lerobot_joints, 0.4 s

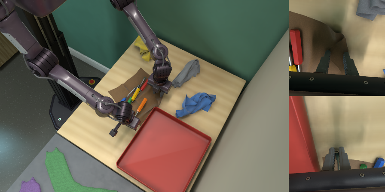R joints 17 -2 -1 54 -23 -69 -70, 512 -140 827, 1 16 -99, -100 -4 -2, 9. L joints 33 -2 -26 32 -27 -60 -41, 535 89 816, 0 0 -100, 100 3 0, 28. Torso joints 946. Base. Camera 799 -510 1957, -24 42 -88, 85 53 2
{"right_j1.pos": 17.3, "right_j2.pos": -1.7, "right_j3.pos": -1.4, "right_j4.pos": 54.1, "right_j5.pos": -22.5, "right_j6.pos": -68.9, "right_j7.pos": -69.5, "right_grip.pos": 9, "left_j1.pos": 33.4, "left_j2.pos": -2.0, "left_j3.pos": -26.4, "left_j4.pos": 31.8, "left_j5.pos": -26.6, "left_j6.pos": -60.4, "left_j7.pos": -41.3, "left_grip.pos": 26, "t1.pos": 946.4, "forward.pos": 0.0, "left.pos": 0.0, "turn_left.pos": 0.0}

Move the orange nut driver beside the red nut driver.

{"right_j1.pos": 17.3, "right_j2.pos": -1.8, "right_j3.pos": -1.3, "right_j4.pos": 54.1, "right_j5.pos": -22.6, "right_j6.pos": -68.9, "right_j7.pos": -69.5, "right_grip.pos": 0, "left_j1.pos": 33.9, "left_j2.pos": -2.3, "left_j3.pos": -26.5, "left_j4.pos": 30.7, "left_j5.pos": -26.1, "left_j6.pos": -59.8, "left_j7.pos": -41.7, "left_grip.pos": 26, "t1.pos": 946.4, "forward.pos": -0.1, "left.pos": -0.1, "turn_left.pos": 0.0}
